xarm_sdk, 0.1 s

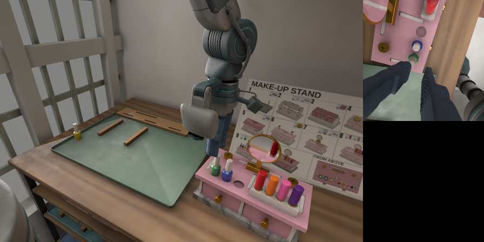R 491 -246 187, -4 -1 -100, -100 4 4, 24. Base. Camera 111 -376 483, 75 44 -49, 52 -85 4
arm.set_servo_cartesian([490.7, -246.3, 186.7, 178.0, -0.5, -92.4])
arm.set_gripper_position(223)
base.move(0.0, 0.0, 0.0)

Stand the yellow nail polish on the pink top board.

arm.set_servo_cartesian([473.4, -182.1, 195.2, 177.7, -0.3, -92.4])
